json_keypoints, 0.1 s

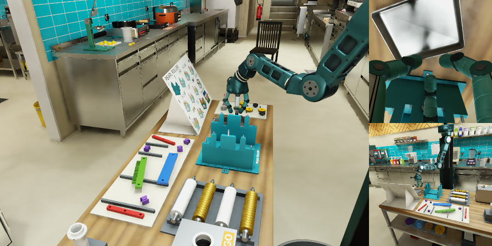R 406 -341 99, 0 0 -100, -86 51 0, 28, tips 0 -23 153, 20 11 152, -19 11 152. Base. Camera 498 731 603, 11 -88 -47, -99 -11 -3
{"arm": {"points": [405.4, -341.1, 219.1, 426.7, -352.9, 99.1, 385.0, -328.2, 99.0], "thumb": [0.0, -22.5, 152.5], "index": [19.8, 11.5, 152.3], "middle": [-19.2, 11.1, 152.3]}, "base": [0.0, 0.0, 0.000]}

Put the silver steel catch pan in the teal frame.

{"arm": {"points": [407.9, -332.1, 192.5, 431.2, -340.8, 72.6, 385.2, -324.4, 72.4], "thumb": [0.0, -22.3, 152.7], "index": [20.0, 11.4, 152.5], "middle": [-19.5, 11.1, 152.4]}, "base": [0.1, 0.0, 0.000]}
